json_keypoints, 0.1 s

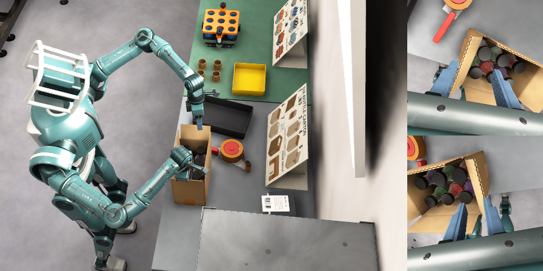R 521 -127 1167, 0 25 -97, -2 -97 -25, 27. L 544 123 1175, 9 -16 -98, 19 -97 18, 54. Base. Camera 727 -1040 2703, -8 58 -81, 99 12 -2
{"right": {"points": [521.6, -156.8, 1283.4, 521.7, -104.4, 1173.0, 520.6, -149.6, 1161.4]}, "left": {"points": [533.4, 142.5, 1293.2, 551.2, 87.1, 1182.0, 537.4, 158.4, 1168.8]}, "base": [0.0, 0.0, 0.000]}

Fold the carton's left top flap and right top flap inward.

{"right": {"points": [520.4, -156.3, 1267.4, 520.4, -103.8, 1157.0, 519.3, -149.0, 1145.4]}, "left": {"points": [537.1, 133.8, 1279.4, 566.4, 80.8, 1167.7, 541.3, 159.8, 1155.1]}, "base": [0.1, 0.0, 0.000]}
